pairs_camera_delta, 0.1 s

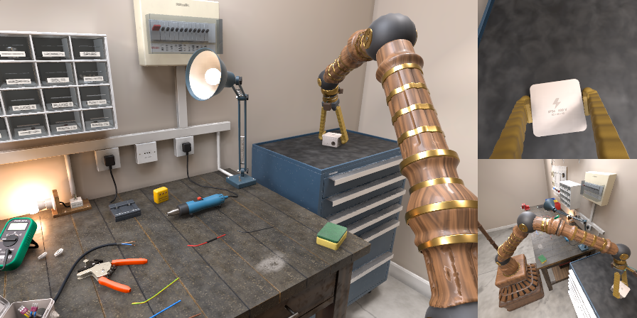R 479 -108 1571, 24 78 58, 78 20 -59, 94. Camera 1401, 0 -95 -32

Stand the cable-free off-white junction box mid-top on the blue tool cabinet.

position x=+0 y=+5 z=+2 rotation rx=+0.0 ry=-0.1 rz=+0.0 grip=-6
